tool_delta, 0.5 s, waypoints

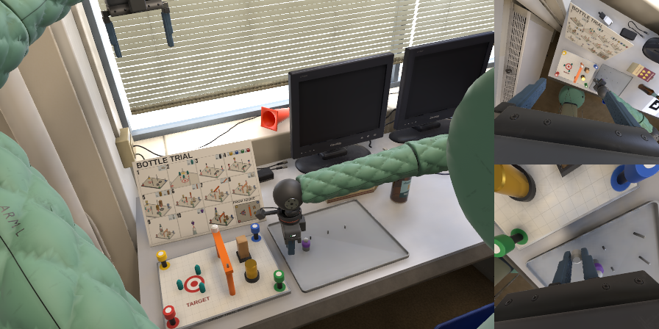R 57 795 750, -1 100 1, -7 -1 100, 19. L -252 171 805, 0 100 0, 89 0 46, 110. Base. Camera 1585, -5 54 84, 100 10 0

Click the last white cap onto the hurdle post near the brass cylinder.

R622430398500500567490 L500498500500500500500 B500500500
